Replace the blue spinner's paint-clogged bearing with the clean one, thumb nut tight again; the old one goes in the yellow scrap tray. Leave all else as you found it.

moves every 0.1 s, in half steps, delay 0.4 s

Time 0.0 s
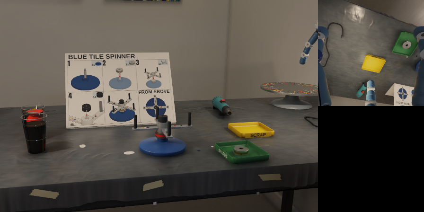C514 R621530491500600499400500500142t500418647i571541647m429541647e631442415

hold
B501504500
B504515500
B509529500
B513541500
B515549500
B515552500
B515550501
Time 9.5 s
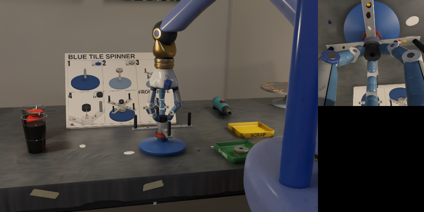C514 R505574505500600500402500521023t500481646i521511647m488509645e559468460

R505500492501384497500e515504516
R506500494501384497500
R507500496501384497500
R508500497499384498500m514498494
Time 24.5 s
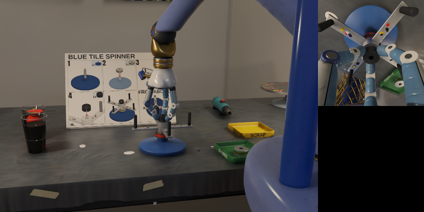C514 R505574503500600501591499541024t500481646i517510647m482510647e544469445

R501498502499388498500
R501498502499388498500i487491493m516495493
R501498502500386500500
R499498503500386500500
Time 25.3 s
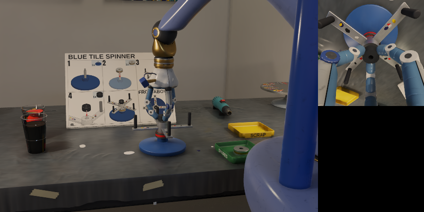C514 R505573503499600500454500589024t500480646i517509647m482510647e554467454

R500498500499386498500
R500498500499386498500i485493493m513494494
R499498503500388500500
R499498503500388500500
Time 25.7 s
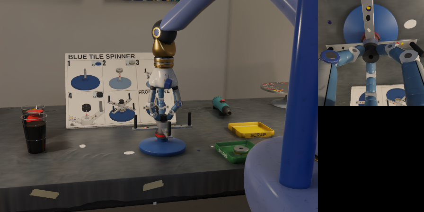C514 R505573503500600500402500518024t500480646i518508647m483510646e559467460

R499498503502388499500
R500498500502386499500
R500498500500388500500
R498498501499388498500
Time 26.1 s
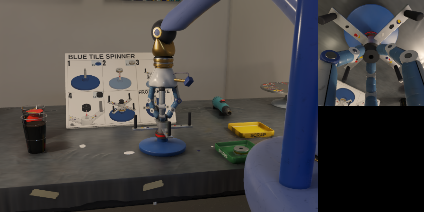C514 R505573503500600499414500449024t500480646i518509647m483510647e562468464

R500498500501386497500
R500498500502394499500
R500498500500432500500
hold
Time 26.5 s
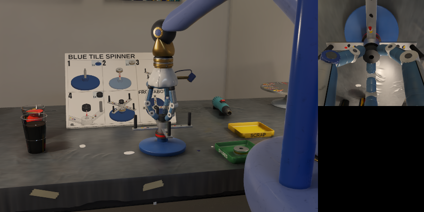C514 R505573503500600499478500402024t500481646i518510647m483510647e567470468

Ri485492492m514492493
hold
Rt500508497i488494495m511494495
Rt500503499i496498498m504498498
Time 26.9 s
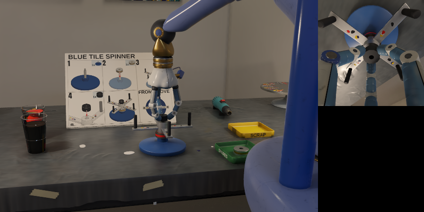C514 R505573503501600500538500408024t500481646i518510647m483510647e570473472

R500498500500502500500t500499500i501500500m500501500
R500498500500508500500t500499500i501501500m499501500
R500498500500520500500t500498500i501501500m499501500
R500500500501556502500t500498500i502501500m498501500
R500500500501592502500t500495500i504502500m496502500
R500500500500612500500t500496500i503502499
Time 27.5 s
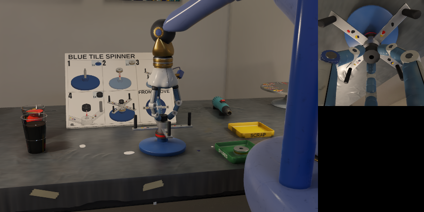C514 R505573503501600500537500407027t500480646i519511647m481511647e570473472

R500498500498616501500m498501499
R500500500499614503500
R502500499501614502500
R500498500500616500500
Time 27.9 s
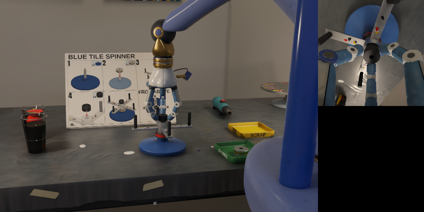C514 R505573504501600500480500402035t500475646i523512647m478513647e567471469

R500498500500616500500
R500500500498614501500e475492473
R502500499498614501500m500499500
R500498500501616502500
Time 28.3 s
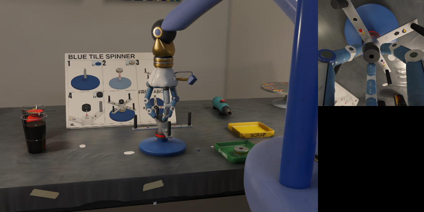C514 R505573503500600500420500440037t500474646i523513646m478514646e564469465

R500500500500616500500
R500500500500614500500
R500500500500614500500
R502498499501614502500
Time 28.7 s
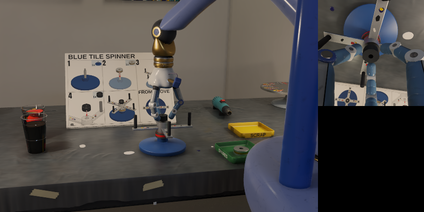C514 R505573504500600499404500529037t500474646i523513646m477513646e558467459

R502500499501616502500
R500500500499616503500
R499500498498614501500
R500500500500614500500
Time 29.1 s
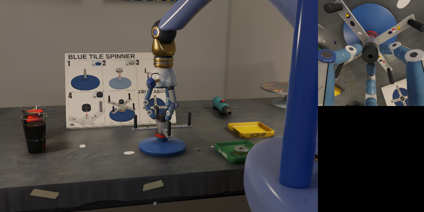C514 R505573504500600500447500585037t500474646i523513646m477513646e555467456

R500500500500614500500
R500500500501616502500
R502498499501616502500
R501498497500614500500
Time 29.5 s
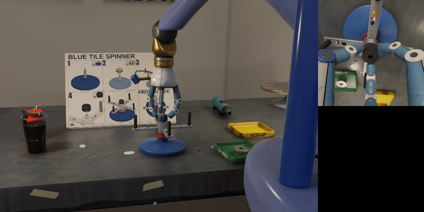C514 R505573503499600500528501596037t500474646i523513646m477513646e551467451

R499500498500614500500
R500502500500614500500
R500500500500606500500
R500498500500570500500
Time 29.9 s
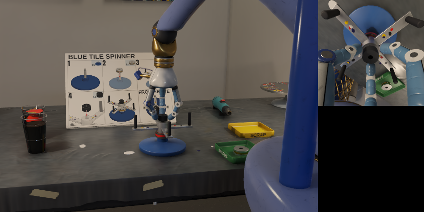C514 R505573503500600500594500535037t500474646i523513646m477513646e545468445

hold
hold
hold
Rt500505500i496498500m504498500
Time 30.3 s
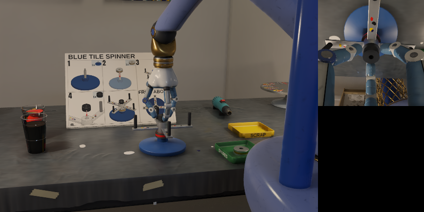C514 R505573503500600500595500469037t500474646i523513646m477513646e541470442

R500502500
Rt500505500i496498500
R500500500500498500500t500505500i496498500m504498500
Rt500499500i496498500m499500500
R500500500500494500500t500502499i498499499m502499499
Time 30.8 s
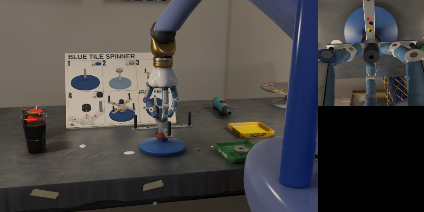C514 R505573503501600501593500464033t500477647i522512646m479512646e541471442

R500500500500482500500t500506497i493496496m507496496
R500498500500462500500t500509496i491495495m511494495
R502498499500432500500t500508497i491494496e510492508
R500498500500404500500i492494496
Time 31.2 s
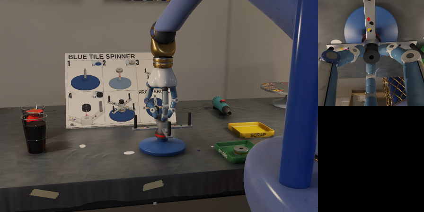C514 R505573503501600501594500465028t500479647i519511647m480511647e541471442

R501498502500390500500i492493496
R501498502500386500500t500508497i490492495m512495495
R501498502500386500500t500510496i489492494m514494494
R501498502500386500500i489491494
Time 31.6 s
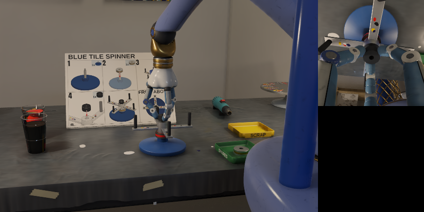C514 R505573503500600500600500492025t500481646i518511646m481510646e542470443

R501498502500388500500
R501498502500386500500i490491494
R501498502502386499500m514495494
R499498503502386499500
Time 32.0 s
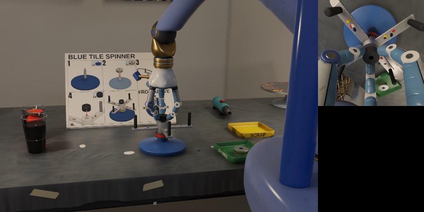C514 R505573503500600500575500566025t500481646i517511646m481510646e547468447

R499498503500388500500
R499498503499388498500
R499498503500386500500
R499498503500388500500
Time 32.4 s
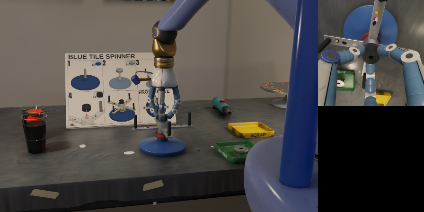C514 R505573503499600500503500600025t500480646i517510646m481509646e552467452

R499498503500386500500
R499498503502388499500
R498498501502388499500
R498498501500388500500
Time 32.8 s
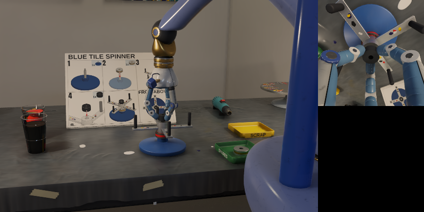C514 R505573503500600499430500571025t500480647i518509646m482509646e556467457

R498498501499386498500
R498498501500386500500
R500498500500388500500
R500498500500388500500e515506516
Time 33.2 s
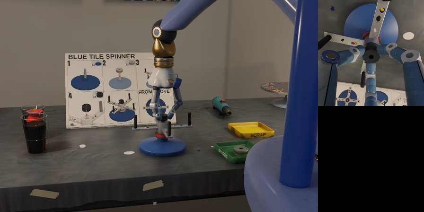C514 R505573503500600500401500487025t500480647i518509646m483510646e562468463

R500498500502388499500
R500498500502386499500
R500498500499386498500
R500498500499394498500
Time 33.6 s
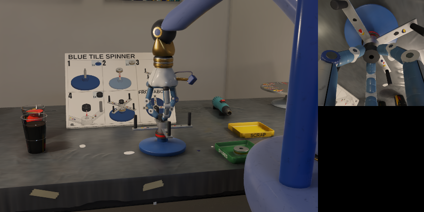C514 R505573503500600499441500419025t500481646i519510646m483510646e565469467

R500498500500432500500
hold
R501498502500496500500
Rt500507497i492495497m507496497
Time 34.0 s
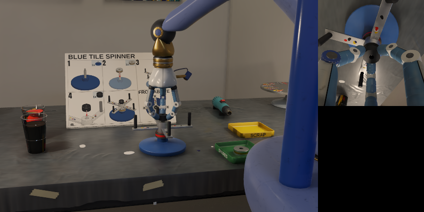C514 R505573503501600500509500400025t500481646i518510646m483510646e568471470

Rt500508496i491494496m508495496
Rt500506497i493495497m507496497
R500498500500502500500t500502499i497498499m503498499
R500498500500504500500t500499500i501500500m501500500
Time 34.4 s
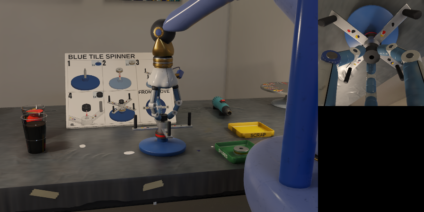C514 R505573503501600500538500408025t500481646i518510646m482511646e570472472

R500498500500508500500t500499500m499500500
R500498500500520500500t500498500i502500499m499501499
R502500499500552500500t500498500i502501499m498501499
R502500499501584502500t500497500i503502500m497501500
R500500500501602502500t500497500m498501500
R500498500501608502500t500497500i501501500
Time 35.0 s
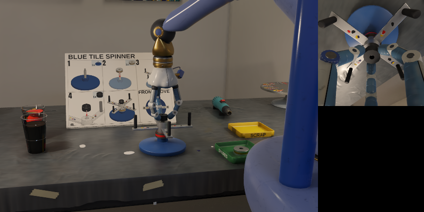C514 R505573504501600500534500406029t500479646i520511647m480512647e569472472

R500498500498608501500m499500500
R500498500498606501500t500498500
R500500500500606500500
R500500500500606500500
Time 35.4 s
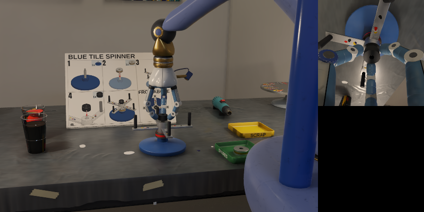C514 R505573504500600500474500403035t500476646i523513646m478513646e566470468

R500500500501606502500i500500501
R500498500501608502500
R499498498498608501500
R500500500498606501500
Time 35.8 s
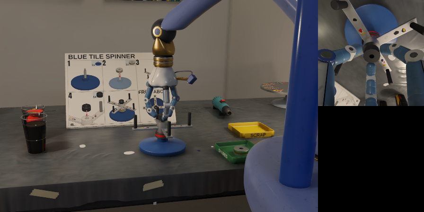C514 R505573504500600499420500441036t500474646i522513646m478513646e563468465

R501500502500606500500
R502500499501606502500
R501500497501606502500
R500500500500606500500
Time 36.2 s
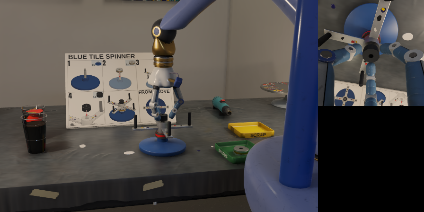C514 R505573503500600499403500523037t500474646i523513647m477513646e559467460

R500498500498606501500
R500500500499606503500
R502500499501606502500
R500500500500608500500
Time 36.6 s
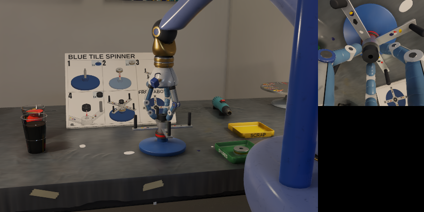C514 R505573503499600500438500579036t500474646i523513647m477513646e556466456

R500500500500606500500e474506474
R500500500500606500500
R501500497500606500500
R500498500500600500500
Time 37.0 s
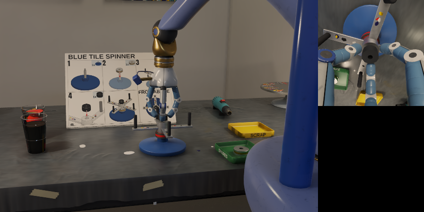C514 R505573503499600500520500598037t500474646i523513647m477513646e551467451

R500498500501564502500
R500500500501524502500
R502500499500504500500
hold
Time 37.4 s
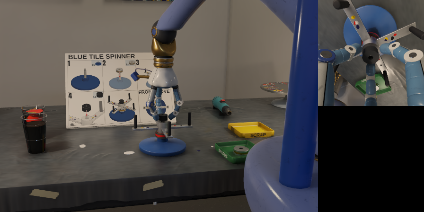C514 R505573503500600500577500564037t500474646i523513647m477513646e547468447

hold
hold
hold
R501500502
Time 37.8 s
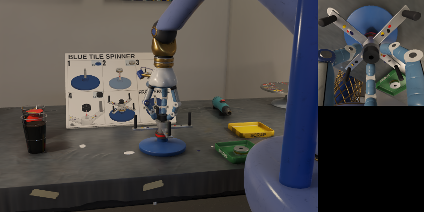C514 R505573503500600500592500540037t500474646i523513647m477513646e545468445

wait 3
Rt500505500i495497500m503499501
hold
R500498500500498500500t500505500i495497499m504498500
Rt500505500i495497500m505497500
R503500501500498500500t500501500i495497500m505497500
R503500501500494500500t500503499i496498498m504498498
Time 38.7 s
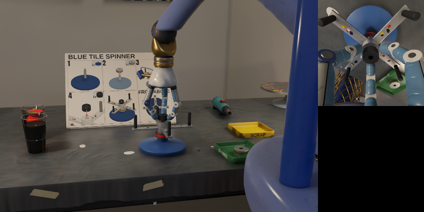C514 R505573504500600501592500540031t500477646i519511647m479512647e545468446

R500500500500482500500t500507497i491495495m509495495
R500500500500464500500t500512495i486493492m513493493
R500498500500432500500
R500498500500402500500i488492493m514494493
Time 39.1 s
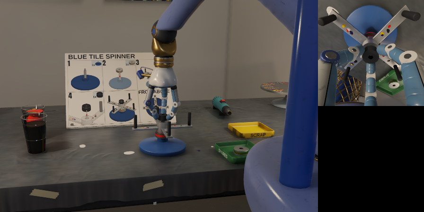C514 R505573504500600501591500542026t500478647i517509648m481510647e545468446

R502498499502388499500
R503498501502386499500
R501498502499386498500
R501498502499386498500
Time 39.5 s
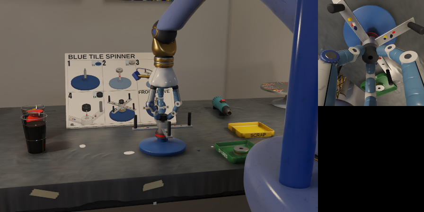C514 R505573504499600500563500578024t500480647i516510646m481510646e548467448

R501498502500386500500
R501498502500386500500
R501498502502386499500
R502498503502386499500
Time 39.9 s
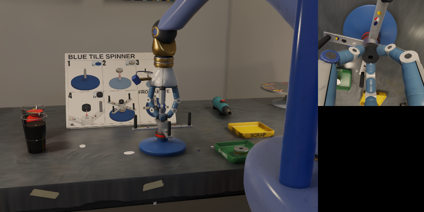C514 R505573503500600500496500600024t500480647i516509646m482510646e552467452

R502498503499388498500
R502498503499388498500
R502498503500386500500i487492493m512494494
R499498503502386499500e515504516
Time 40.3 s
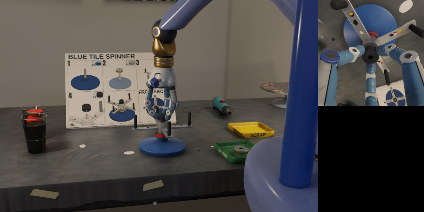C514 R505573503499600500418500557024t500480647i517509646m482510646e557467458

R499498503502386499500
R499498503502386499500
R500498504500386500500
R499498503499386498500
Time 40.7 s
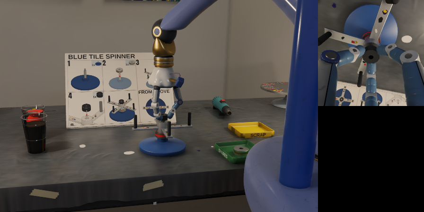C514 R505573503500600499402500479024t500480646i517510646m483511646e561468462

R499498503499386498500
R499498503500386500500
R501498502500386500500
R500496500500394500500i487491493m512492494
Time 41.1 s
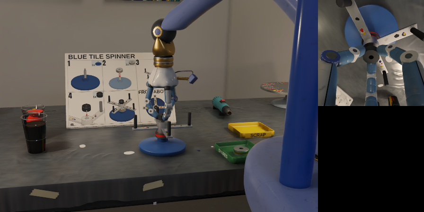C514 R505573503501600499449500414024t500481646i517510646m483511646e565469467

R500496500500432500500
R500494500
R500494500
hold
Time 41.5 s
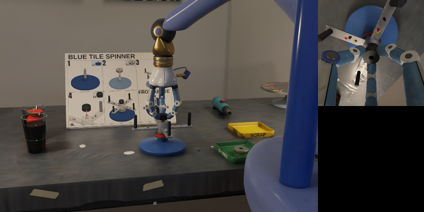C514 R505572503501600500518500402024t500481646i517510646m482511646e569471470

R500500500500500500500
R500500500
hold
R500494500
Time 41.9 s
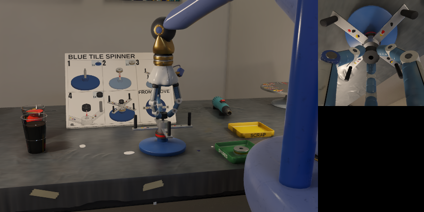C514 R505571504501600500538500407024t500480646i517510646m482511646e571472472

R500488500
R500482500
R502478499500502500500
R498472494500510500500
R492468488500520500500
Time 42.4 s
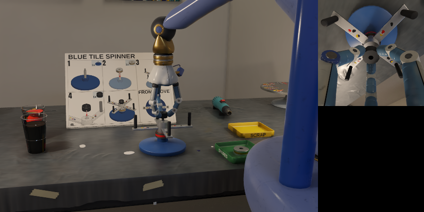C514 R505570504501600500538500408024t500480646i517510646m482511646e571471472

R478476469500524500500
R465486449500524500500
R449494426500524500500
R441498412500524500500
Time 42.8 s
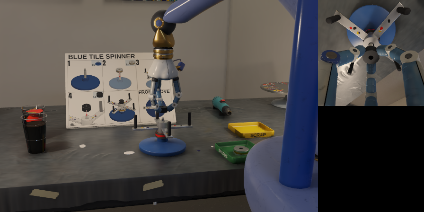C514 R504565503501600500531500405024t500480646i517510646m482511646e571469469

R434498405500524500500
R434500405498526501500
R435514407498526501500
R440536415499524503500
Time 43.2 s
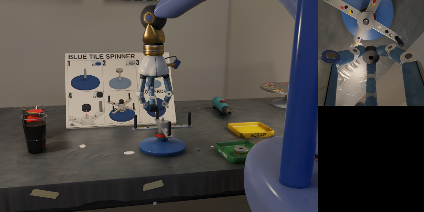C514 R494563489501600500514500401024t500480646i517510646m482511646e564467463

R458568439501524502500
R475594466500524500500
R491602487498524501500
R497596495499524503500
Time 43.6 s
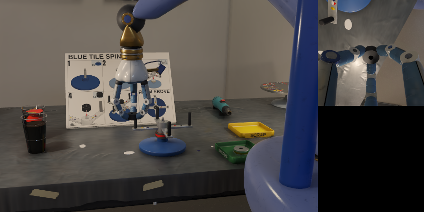C514 R482565472501600500498500400024t500480646i517510646m482511646e556468458

R500578500501524502500
R501562502501524502500
R501542502501524502500
R502524499500524500500
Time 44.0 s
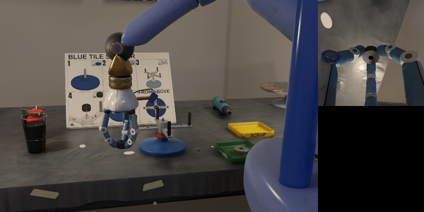C514 R478586465501600499478500402024t500480646i517510646m482511646e544478457

R500510500500516500500
hold
hold
Rt500510495m511492495
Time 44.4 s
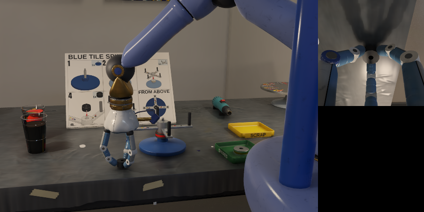C514 R478596465501600500464500407024t500480646i517510646m482511646e541482457

Rt500508496i490494495m509494496
Rt500503499i497498499m503498499
Rt500499500i501500500m500501500
Rt500499500i501501500m499501500
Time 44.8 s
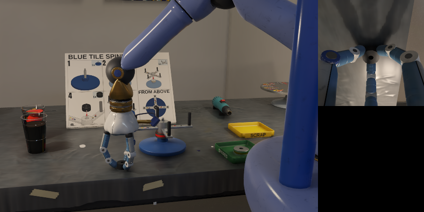C514 R478597465501600500459500409024t500480646i517510646m482511646e540482457

R502498499t500498500i502501500m499501500
R502488499t500498500i502501500m498501500
R500472500t500495500i505503500m495503500
R500454500t500492500i508504500m493504500
